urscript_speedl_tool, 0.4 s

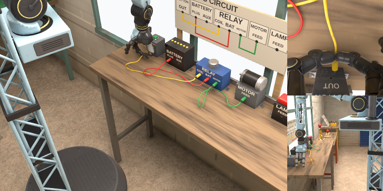R -83 1079 1555, -5 100 7, -75 -8 65, 0, tips 0 -12 158, 30 95 176, 0 9 160, -30 94 176. Base. Camera 1114, -5 66 75, 100 7 0

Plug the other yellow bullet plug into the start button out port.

speedl(in_tool([-0.020, -0.013, -0.003, 0.00, 0.00, 0.00]), a=5)
rq_move(255)
set_thumb([0.000, 0.000, 0.000])
set_index([0.000, 0.000, 0.000])
set_middle([0.000, 0.000, 0.000])
set_ring([0.000, 0.000, 0.000])
set_base([0.000, 0.000, 0.000])
